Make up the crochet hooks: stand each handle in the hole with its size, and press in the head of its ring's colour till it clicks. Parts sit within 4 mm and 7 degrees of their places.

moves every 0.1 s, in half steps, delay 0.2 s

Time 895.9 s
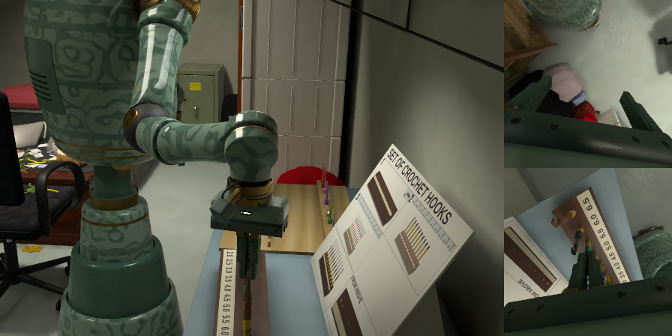C518 R501611450500600500403500525004e453566504 L438640691500600500439500579110e375591655

hold
R500498500
hold
R500504500
R500508500500500500514
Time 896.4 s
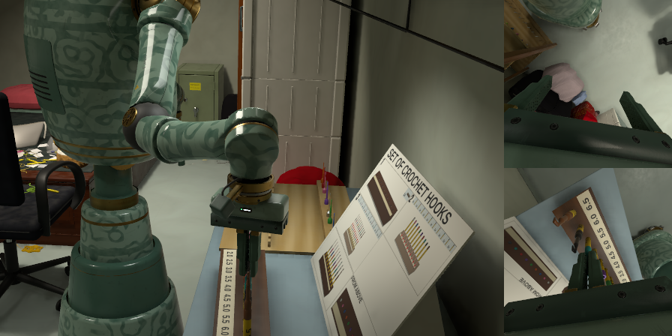C518 R501610450500600500403500525004e453565504 L438640691500600500439500579110e374591655

hold
hold
hold
R499500504
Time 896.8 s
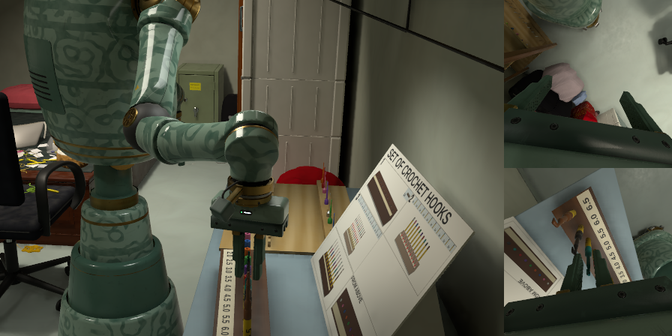C518 R501611450500600500403500525018e454566504 L438640691500600500439500579110e374591655

R502494516
R510490533
R520486568
R531488603
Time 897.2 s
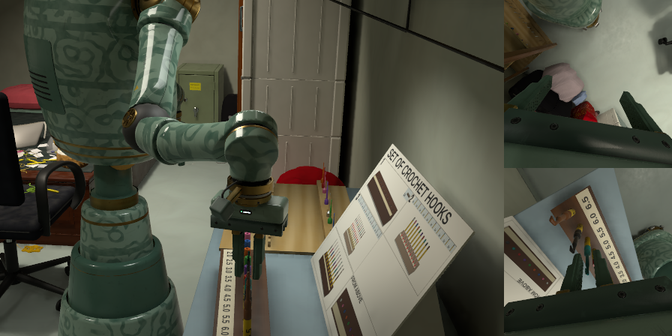C518 R501610452500600500403500525018e452567505 L438640691500600500439500579110e374591655

R538492626
R541500636e469508514
R541504638502502500500e477502507
R541504638e493504505
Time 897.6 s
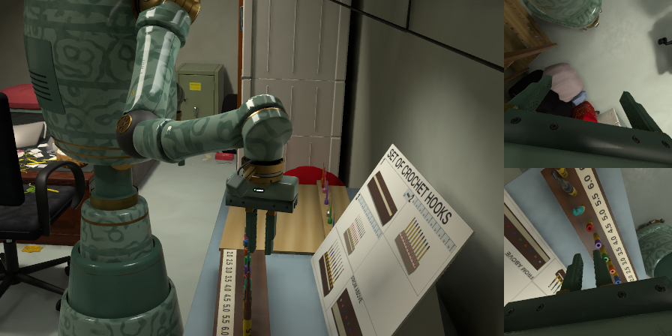C518 R508608473500600499403500525018e447571510 L438640691500600500439500579110e374591655

R541504638e509506505
R541502640502502500512e522506501
R541502638e536504500
R543502638504502500500e550504500
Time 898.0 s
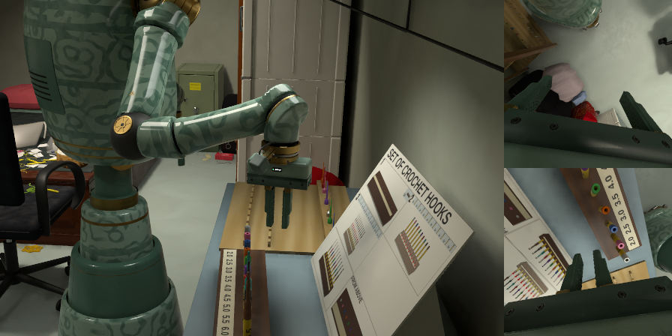C518 R516609502500600499404500526018e447572511 L438640691500600500439500579110e375591655

R543502638e563504502
R543502638502502500500e575506507
R541502638e586506514
R541502638502502500500e593506523
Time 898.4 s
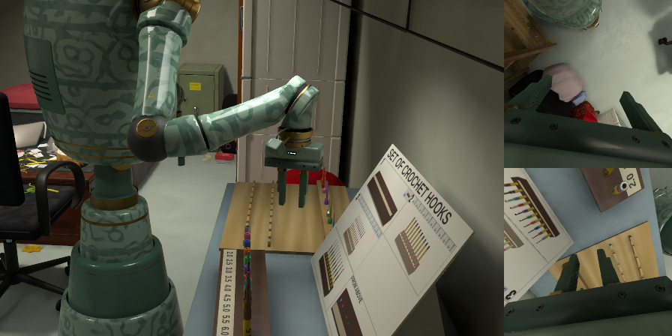C518 R525610530500600500404500528030e459573511 L438640691500600500439500579110e374591655

R543502636e599506536
R543502638502502500500e608496541
R543502638502502500500e609492551
R541502636502502500500e598500573
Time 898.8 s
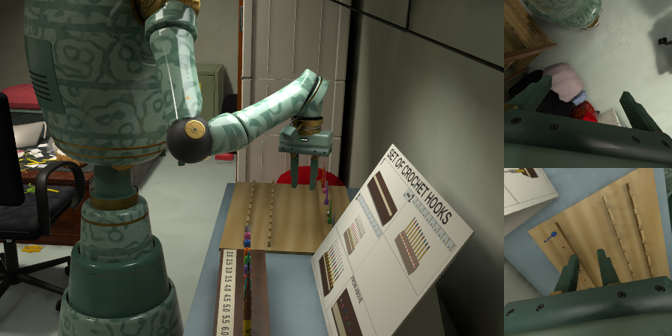C518 R534611558500600499404500529030e480573518 L438640691500600500439500579110e375591655

R543500636502502500500e581512599
R543500638502502500500e567514617
R543502638e554512628
R541508636502502498500e540508632
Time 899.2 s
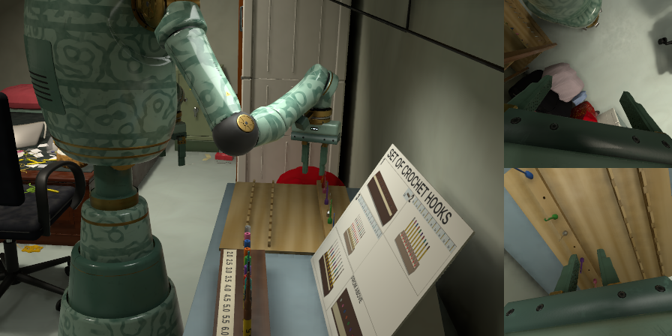C518 R542611586499600500405500530030e498574537 L438640691500600501439500579110e375591655

R538530626
R534556611
R523572574
R513572537
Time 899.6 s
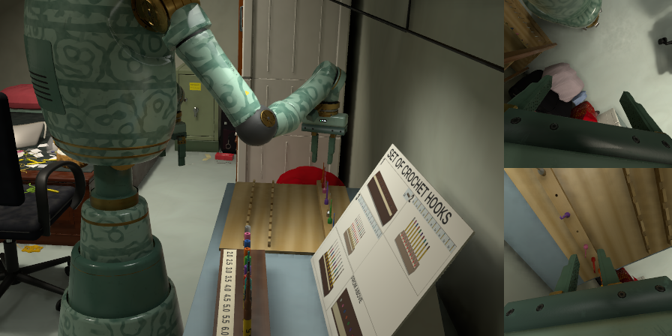C518 R550616613499600500405499531030e504575562 L438640691500600500439500579110e375591655

R503552512
R502530502
R500514500
hold
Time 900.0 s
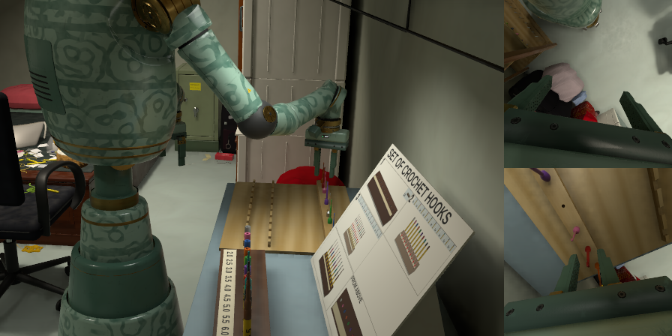C518 R552628620500600500405500531030e503575567 L438640691500600500439500579110e375591655

hold
hold
hold
R500506498
R500512498
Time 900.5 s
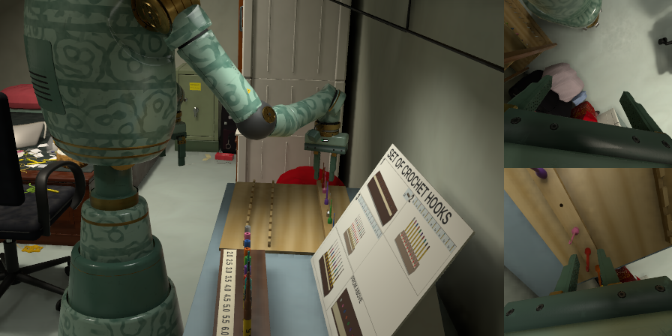C518 R552629621500600500405500531030e503575567 L438640691500600500439500579110e375591655

R500510498
R500502500500500502470
hold
hold
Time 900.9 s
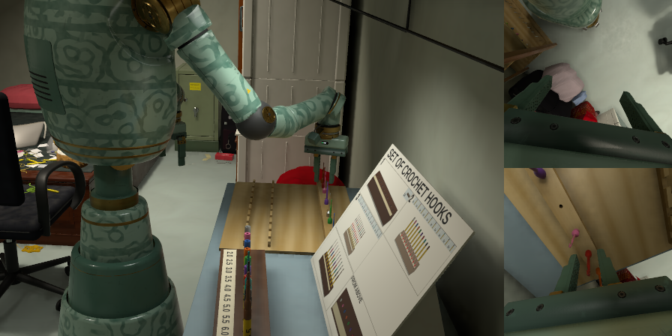C518 R553631620500600500405500531030e503575567 L438640691500600500439500579110e375591655

hold
hold
R500488500
R500472498
R497440492
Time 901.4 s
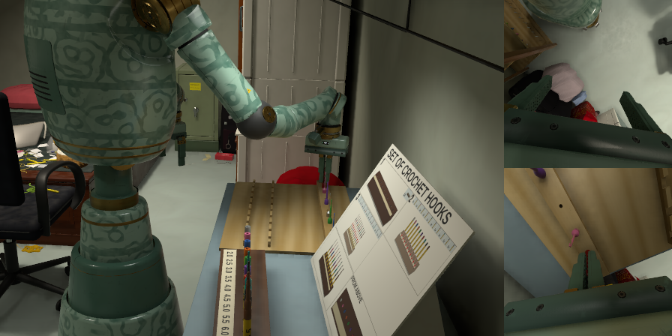C518 R553631620499600500405499531003e503575567 L438640691500600500439500579110e375591655

R491416477
R480424436
R467450393
R458474368
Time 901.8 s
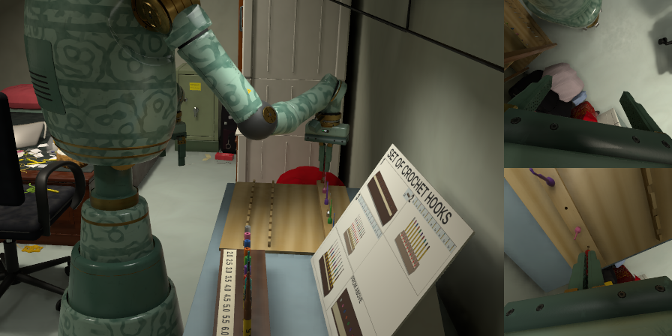C518 R551618617500600501405500531003e503576561 L438640691500600500439500579110e375591655

R455486362e458496370
R455490362498498502500e448488373
R455490362e441480378
R455490362498498500500e432476385
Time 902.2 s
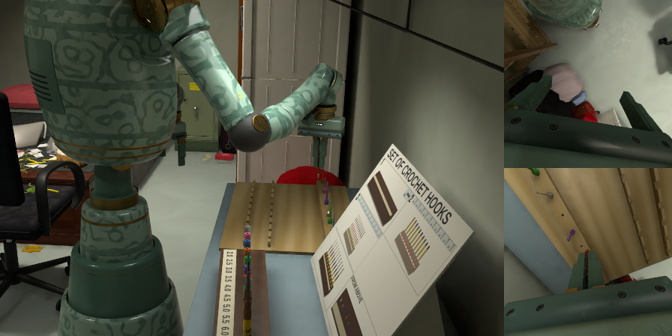C518 R543613591500600501405500531003e495575535 L438640691500600500439500579110e374590655

R457490362e419476399
R455490362498498502500e409478416
R455488362498498502500e403480433
R455488362e399484450
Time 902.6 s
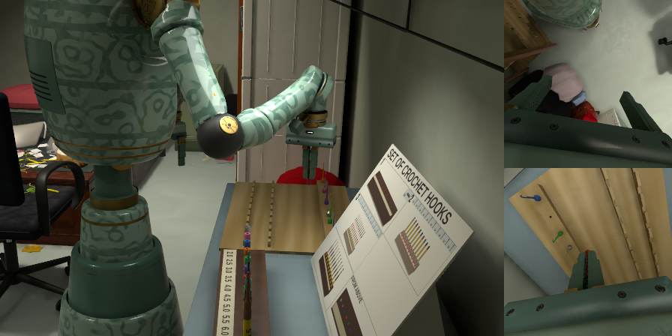C518 R534610563501600501405500530003e478571514 L438640691500600500439500579110e375591655

R457490362498498500500e399486466
R457490362e405488479
R455490360498498500500e414488488
R455490360e425490495
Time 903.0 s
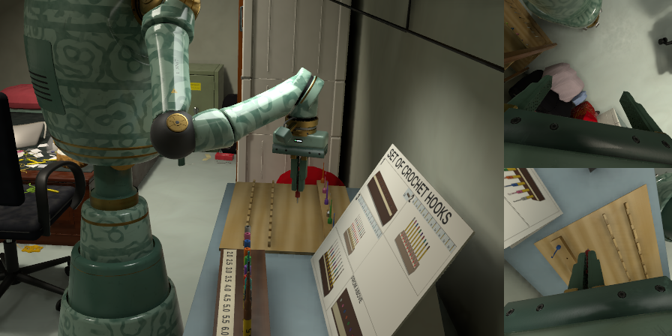C518 R525608535500600501404500528003e458568507 L438640691500600500439500579110e374591655

R455490362498498500500e439490499
R455490362e454492500
R455490362498498500500e466492500
R455490360498498500500e479492496
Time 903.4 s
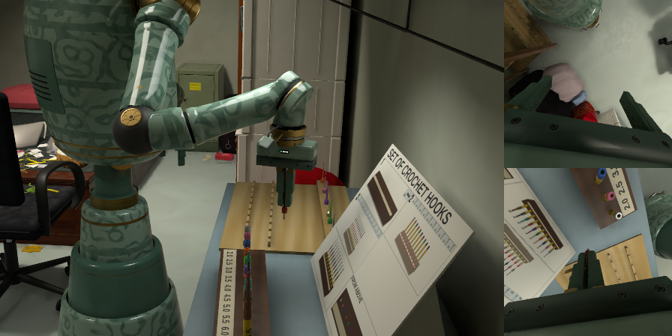C518 R516606507500600501404500527003e445567506 L438640691500600500439500579110e374591655

R455490360e491492495
R455492364e503492492
R458494374e513492490
R465502395e519496492
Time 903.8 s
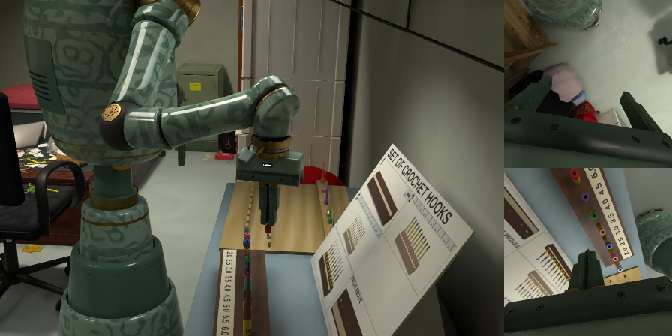C518 R507603479500600501403500526003e442565505 L438640691500600500439500579110e374591655

R474508423e520500496
R484512456
R493512479498498500500
R497508492
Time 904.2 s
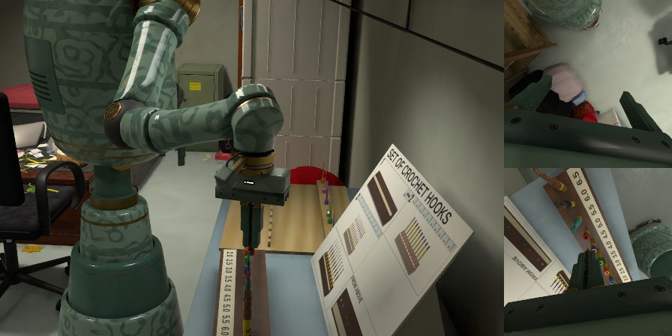C518 R502604461500600501403500526003e445564504 L438640691500600500439500579110e374591655

hold
hold
hold
R500506500
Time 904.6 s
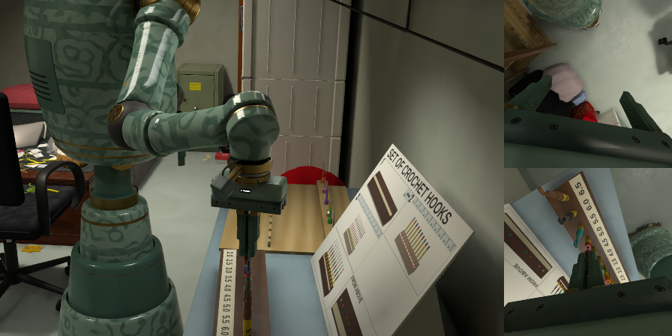C518 R501605458500600500403500525003e446565504 L438640691500600500439500579110e374591655

R500514500
R500520502
R500522502
R500526500
R500528500
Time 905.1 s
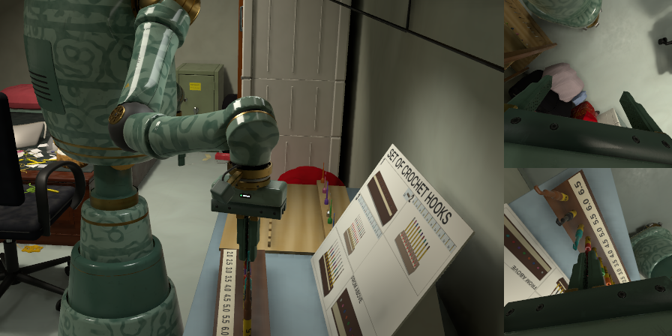C518 R501609458500600500403500525003e447566505 L438640691500600500439500579110e374591655

R500528500
R500528500
R498528500
hold
